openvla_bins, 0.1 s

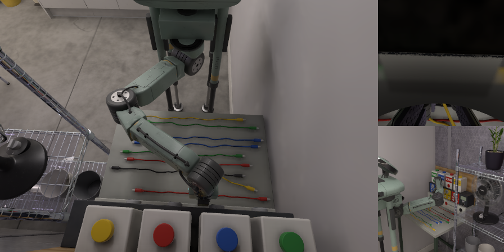R 44 246 693, 1 51 86, -100 -2 3, 12. Base. Camera 802, -2 -45 -89

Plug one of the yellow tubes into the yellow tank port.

128 128 128 128 128 128 58 128 128 128
